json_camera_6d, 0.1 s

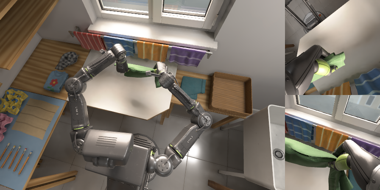R 75 -160 936, -31 9 95, 22 -96 16, 0, tips 13 36 126, 19 50 125, 5 52 126, -12 46 120, -28 53 109. L -136 -209 983, 12 -35 93, 15 -92 -36, 0, tips 16 -37 125, 21 -54 126, 5 -50 127, -12 -47 122, -28 -49 109. Base. Camera 1887, -7 -39 -92
{"right": {"position": [0.075, -0.160, 0.936], "rotation": [-0.924, -0.261, -0.280, 0.222, -0.961, 0.164], "gripper": 0.000, "thumb": [0.013, 0.036, 0.126], "index": [0.019, 0.050, 0.125], "middle": [0.005, 0.052, 0.126], "ring": [-0.012, 0.046, 0.120], "little": [-0.028, 0.053, 0.109]}, "left": {"position": [-0.136, -0.209, 0.983], "rotation": [-0.982, -0.179, 0.056, 0.146, -0.920, -0.364], "gripper": 0.000, "thumb": [0.016, -0.037, 0.125], "index": [0.021, -0.054, 0.126], "middle": [0.005, -0.050, 0.127], "ring": [-0.012, -0.047, 0.122], "little": [-0.028, -0.049, 0.109]}, "base": [0.000, 0.000, 0.000]}

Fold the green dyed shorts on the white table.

{"right": {"position": [0.078, -0.160, 0.937], "rotation": [-0.932, -0.219, -0.289, 0.173, -0.969, 0.176], "gripper": 0.000, "thumb": [0.018, 0.064, 0.115], "index": [0.019, 0.036, 0.119], "middle": [0.005, 0.045, 0.123], "ring": [-0.013, 0.046, 0.120], "little": [-0.027, 0.053, 0.109]}, "left": {"position": [-0.134, -0.209, 0.985], "rotation": [-0.982, -0.179, 0.056, 0.147, -0.920, -0.365], "gripper": 0.000, "thumb": [0.018, -0.061, 0.115], "index": [0.020, -0.039, 0.120], "middle": [0.005, -0.041, 0.122], "ring": [-0.012, -0.047, 0.122], "little": [-0.028, -0.050, 0.109]}, "base": [0.000, 0.000, 0.000]}
